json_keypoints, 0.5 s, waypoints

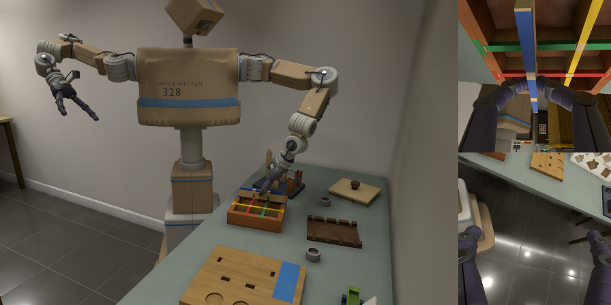R 228 -368 382, 46 58 -67, 89 -33 32, 126, tips 0 -74 146, 0 74 147. L 275 274 88, -23 -42 -88, 92 -38 -5, 2, tips 0 8 145, 0 -11 145. Base. Camera 1258 63 596, -94 8 -33, 8 100 1
{"right": {"points": [173.3, -437.8, 462.8, 163.5, -344.5, 358.3, 293.2, -392.1, 405.6], "thumb": [0.0, -74.4, 146.1], "index": [0.0, 73.6, 146.7]}, "left": {"points": [301.8, 324.7, 193.1, 284.6, 269.9, 87.1, 264.6, 278.2, 88.3], "thumb": [0.0, 7.7, 144.5], "index": [0.0, -10.6, 145.3]}, "base": [0.0, 0.0, 0.000]}

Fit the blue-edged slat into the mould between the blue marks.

{"right": {"points": [173.5, -437.8, 462.8, 163.5, -344.5, 358.3, 293.3, -392.1, 405.5]}, "left": {"points": [299.7, 322.7, 185.2, 281.7, 268.3, 79.3, 263.3, 275.9, 80.4], "thumb": [0.0, -16.7, 128.7], "index": [0.0, 27.0, 119.8]}}
